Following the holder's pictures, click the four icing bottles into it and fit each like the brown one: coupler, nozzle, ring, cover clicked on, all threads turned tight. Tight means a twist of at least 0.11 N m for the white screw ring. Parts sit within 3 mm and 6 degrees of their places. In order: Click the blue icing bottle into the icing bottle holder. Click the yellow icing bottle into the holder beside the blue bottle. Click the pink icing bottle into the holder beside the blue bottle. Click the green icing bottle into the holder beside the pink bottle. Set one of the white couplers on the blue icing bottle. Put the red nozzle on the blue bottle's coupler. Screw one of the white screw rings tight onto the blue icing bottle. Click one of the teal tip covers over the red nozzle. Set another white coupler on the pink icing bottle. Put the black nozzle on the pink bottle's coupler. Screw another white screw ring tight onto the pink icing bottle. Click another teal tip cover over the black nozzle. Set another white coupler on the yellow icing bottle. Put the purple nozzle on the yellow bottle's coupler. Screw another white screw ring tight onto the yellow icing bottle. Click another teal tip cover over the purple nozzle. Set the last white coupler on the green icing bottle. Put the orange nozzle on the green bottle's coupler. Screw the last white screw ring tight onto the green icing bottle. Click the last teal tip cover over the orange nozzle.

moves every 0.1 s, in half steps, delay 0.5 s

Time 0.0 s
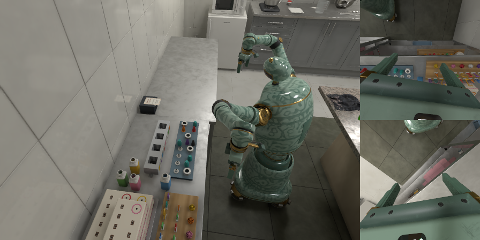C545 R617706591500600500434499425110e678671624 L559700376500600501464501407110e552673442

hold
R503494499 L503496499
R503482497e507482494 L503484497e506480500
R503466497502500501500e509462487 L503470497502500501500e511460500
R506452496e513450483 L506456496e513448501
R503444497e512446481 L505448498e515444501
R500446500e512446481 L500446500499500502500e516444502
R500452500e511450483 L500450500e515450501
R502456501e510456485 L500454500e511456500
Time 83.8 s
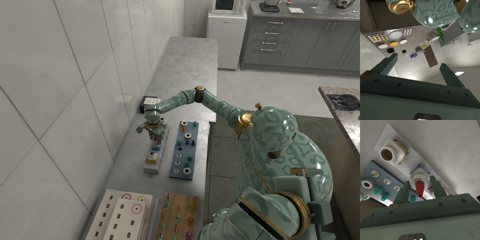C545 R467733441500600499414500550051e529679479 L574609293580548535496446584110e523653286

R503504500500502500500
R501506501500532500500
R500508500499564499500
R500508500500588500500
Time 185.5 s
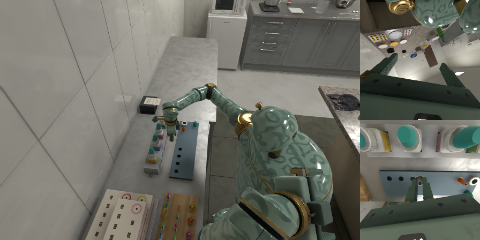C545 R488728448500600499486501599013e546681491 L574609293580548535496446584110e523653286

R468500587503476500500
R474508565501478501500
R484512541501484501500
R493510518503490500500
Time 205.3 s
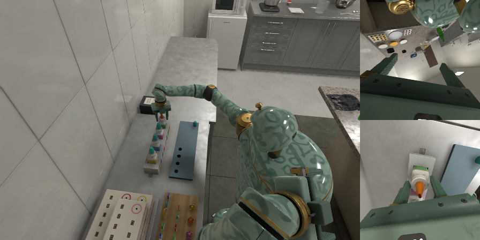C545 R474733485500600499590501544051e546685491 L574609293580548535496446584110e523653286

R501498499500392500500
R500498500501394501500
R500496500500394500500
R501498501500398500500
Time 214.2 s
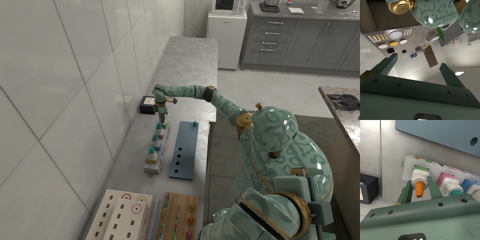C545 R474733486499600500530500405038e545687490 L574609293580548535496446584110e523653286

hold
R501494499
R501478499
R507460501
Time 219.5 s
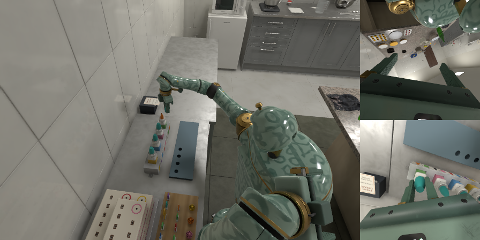C545 R478715486500600499537499407026e545683490 L574609293580548535496446584110e523653286

R503512500
R503524500
R500536500
R500542500
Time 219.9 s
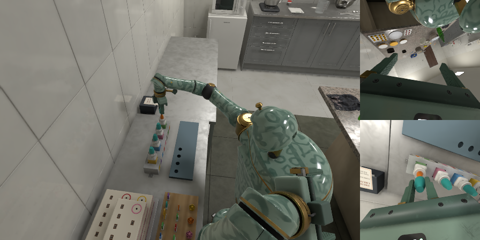C545 R474716486499600499537500407026e543682489 L574609293580548535496446584110e523653286

R501534501
R501524501
R501524499
R501530499
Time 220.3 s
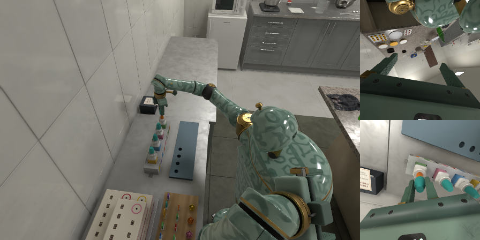C545 R474720485499600499537500407026e544684490 L574609293580548535496446584110e523653286

R503530500
hold
R501528499
hold
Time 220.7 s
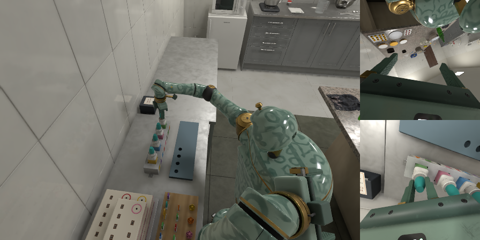C545 R474727486499600499537500407026e545686490 L574609293580548535496446584110e523653286

hold
R501520499
R503510500
R501502499
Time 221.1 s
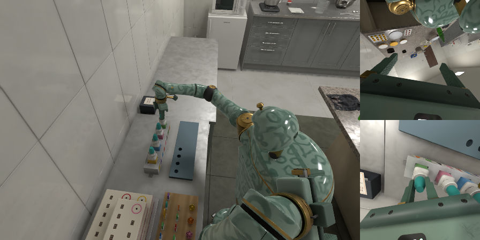C545 R474727486498600500536501407026e545686490 L575609293580548535496446584110e523653286

R501494499
hold
R501492499
hold
hold
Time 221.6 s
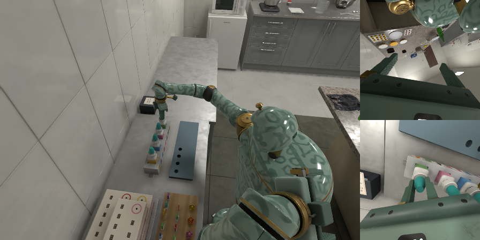C545 R474727486499600500537500407026e545686490 L574609293581548535496446584110e523653286

hold
R501492499500500500515
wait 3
R501492501
R501476501
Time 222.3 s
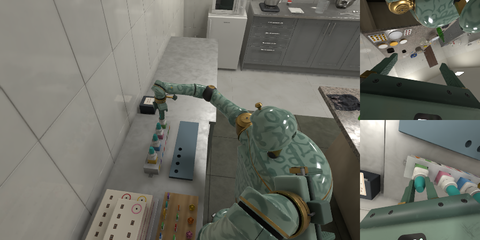C545 R474727486499600499537500407026e545686490 L574609293580548535496446584110e523653286

R503454500
R504432499
R514424497
R534428495e521464510
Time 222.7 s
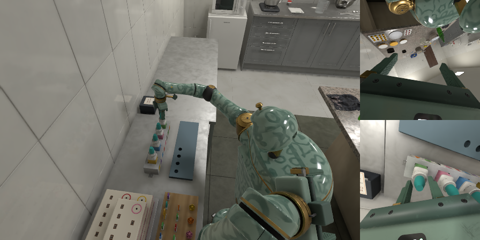C545 R474726486499600499537500407041e545685490 L574609293580548535496446584110e523653286

R554444492e542470520
R568462492
R564478491
R548488492
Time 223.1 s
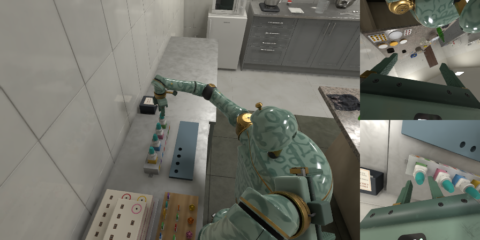C545 R474717486499600499537500407041e544682490 L574609293580548535496446584110e523653286

R530494496
R514498497
hold
hold
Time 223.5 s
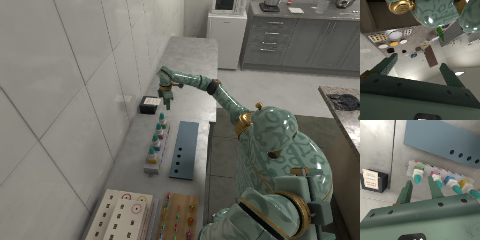C545 R486704484499600499537500407041e554677494 L574609293580548535496446584110e523653286

hold
hold
hold
hold
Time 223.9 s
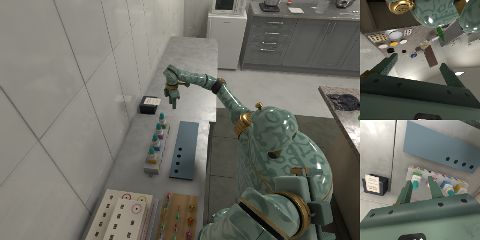C545 R492703483499600499537500407041e557677495 L574609293580548535496446584110e523653286

hold
hold
hold
hold
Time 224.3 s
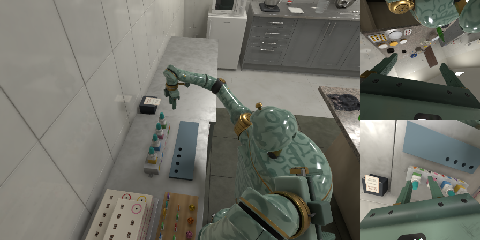C545 R492703483499600499537499407041e556677495 L574609293580548535496446584110e523653286

hold
hold
hold
hold
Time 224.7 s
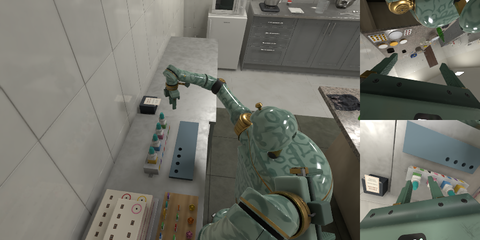C545 R492703483499600499537499407041e556677495 L574609293580548535496446584110e523653286

done
